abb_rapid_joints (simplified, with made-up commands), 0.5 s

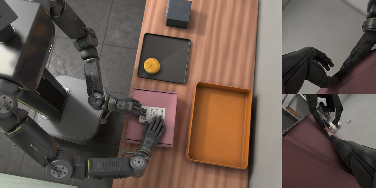R joints 42 31 -47 58 111 -61 -86, 569 -137 32, 8 38 -92, 19 90 39, 26, tips 46 87 63, 22 121 81, 4 130 84, -14 123 81, -34 104 71. L joints 20 2 -67 86 -76 -68 90, 514 -72 106, 85 4 -53, -53 -2 -85, 22, tips 13 -20 105, 20 -55 105, 5 -54 105, -9 -34 54, -18 -33 50. Torso joints 801. Base. Camera 564 -309 1284, -6 26 -96, 97 23 0
T_ROB_R: MoveAbsJ [42.3,30.7,-47.5,58.2,111.1,-60.5,-85.7], v10, fine, tool0;
T_ROB_R: g_MoveTo 25.8;
T_ROB_R: Set_thumb [46.3,87.5,62.5];
T_ROB_R: Set_index [22.0,121.4,80.5];
T_ROB_R: Set_middle [3.6,130.3,83.8];
T_ROB_R: Set_ring [-14.5,122.8,80.9];
T_ROB_R: Set_little [-33.6,103.6,71.2];
T_ROB_L: MoveAbsJ [19.6,2.3,-66.6,86.2,-75.8,-68.2,89.8], v10, fine, tool0;
T_ROB_L: g_MoveTo 22.3;
T_ROB_L: Set_thumb [12.7,-19.7,104.6];
T_ROB_L: Set_index [19.6,-54.9,105.4];
T_ROB_L: Set_middle [4.9,-54.2,104.8];
T_ROB_L: Set_ring [-8.7,-34.1,54.5];
T_ROB_L: Set_little [-17.7,-32.9,49.6];
Set_torso [800.9];
Set_base [0.0,0.0,0.0];

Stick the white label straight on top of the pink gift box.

T_ROB_R: MoveAbsJ [42.9,30.7,-48.6,58.5,109.7,-60.3,-84.2], v10, fine, tool0;
T_ROB_R: g_MoveTo 23.3;
T_ROB_R: Set_thumb [46.4,87.4,61.5];
T_ROB_R: Set_index [24.0,120.3,78.6];
T_ROB_R: Set_middle [3.9,125.7,89.2];
T_ROB_R: Set_ring [-16.5,121.8,78.6];
T_ROB_R: Set_little [-33.5,103.5,70.6];
T_ROB_L: MoveAbsJ [17.5,2.7,-67.6,89.4,-76.8,-69.8,87.9], v40, fine, tool0;
T_ROB_L: g_MoveTo 18.8;
T_ROB_L: Set_thumb [12.7,-23.8,104.3];
T_ROB_L: Set_index [19.5,-55.0,105.4];
T_ROB_L: Set_ring [-8.7,-34.1,55.1];
T_ROB_L: Set_little [-17.3,-33.0,49.6];
Set_base [0.0,0.1,0.0];
